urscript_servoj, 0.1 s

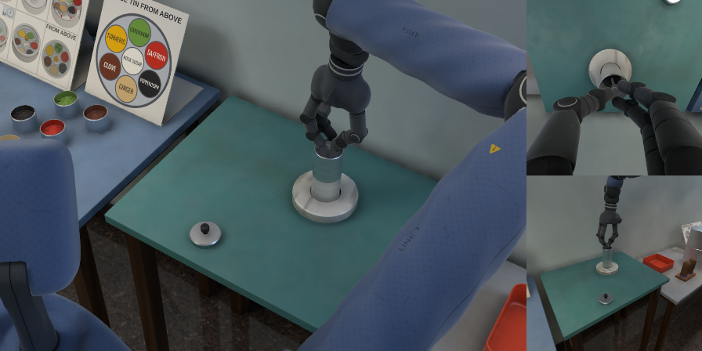R joints 125 19 -115 97 -66 30 79, 783 8 171, 5 9 -99, 0 100 9, 0, tips 0 -12 177, 15 14 179, -15 7 176. Torso joints 497. Base. Camera -199 -440 1150, 60 37 -71, 53 -85 1
servoj([2.1897, 0.3254, -2.0150, 1.6993, -1.1593, 0.5162, 1.3821])
rq_move(254)
set_thumb([0.000, -0.012, 0.177])
set_index([0.015, 0.014, 0.179])
set_middle([-0.015, 0.007, 0.176])
set_torso([0.497])
set_base([0.000, 0.000, 0.0000])

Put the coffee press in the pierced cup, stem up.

servoj([2.1755, 0.3369, -2.0116, 1.7192, -1.1432, 0.4818, 1.3950])
rq_move(255)
set_thumb([0.000, -0.007, 0.174])
set_index([0.015, 0.007, 0.176])
set_middle([-0.015, 0.008, 0.177])
set_base([0.000, 0.000, -0.0003])
